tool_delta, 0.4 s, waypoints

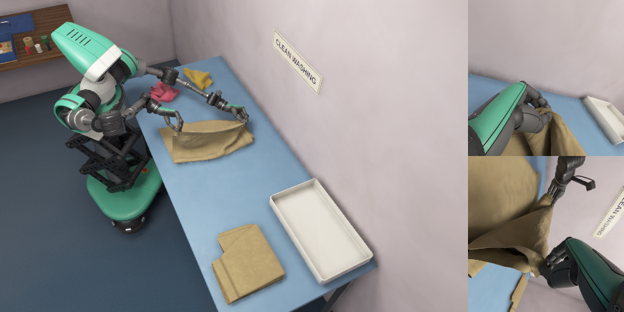R -264 1334 1262, 37 48 -79, 90 0 43, 0, tips 20 49 121, 15 63 126, 4 55 124, -12 52 122, -27 55 110. L 84 1406 1400, 41 33 -85, -90 0 -43, 0, tips 14 -45 122, 18 -61 126, 3 -57 125, -13 -52 122, -28 -54 110. Base. Camera 2320, 2 77 63, 100 -2 0

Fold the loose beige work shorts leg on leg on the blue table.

R535500485500501500500t499521487i504475491m500494497r500500500l500500500 L488497493500500500500t505472485i501522492m502509496r500500500l500499500
